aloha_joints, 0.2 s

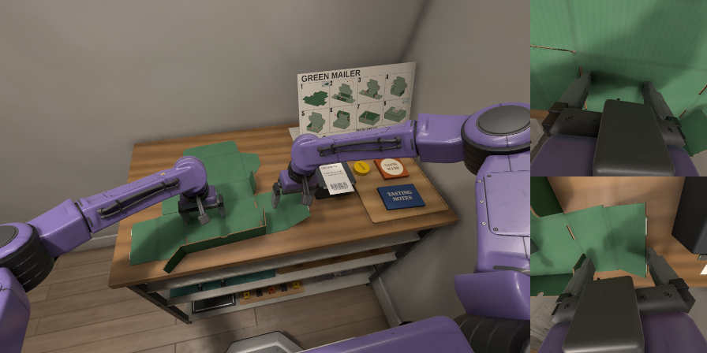R joints 103 39 50 97 -61 -61 63, 504 -178 839, 1 12 -99, 5 -99 -12, 94. L joints 73 24 83 78 -77 -88 82, 530 83 795, 1 0 -100, -1 -100 0, 94. Torso joints 768. Base. Head -12 52. Camera 119 -18 1477, 60 -13 -79, -21 -98 0
[1.283, 0.417, 1.448, 1.367, -1.344, -1.528, 1.434, 1.00, 1.804, 0.673, 0.871, 1.694, -1.059, -1.071, 1.108, 1.00, 0.768, 0.000, 0.000, 0.000, -0.211, 0.908]

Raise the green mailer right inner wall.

[1.265, 0.405, 1.444, 1.340, -1.358, -1.508, 1.416, 1.00, 1.796, 0.696, 0.933, 1.704, -0.974, -1.035, 1.039, 1.00, 0.767, 0.000, 0.000, 0.000, -0.211, 0.908]
